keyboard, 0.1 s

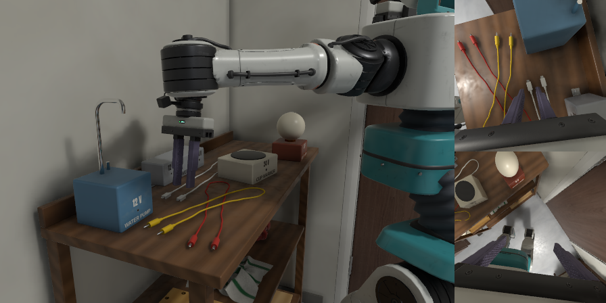R 485 -22 980, 0 100 0, 93 0 37, 128. L -111 270 784, -8 98 -16, -87 1 49, 30. Base. Camera 314, 0 24 97, 100 0 0

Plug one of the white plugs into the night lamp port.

L> a1 f7 s2 q2
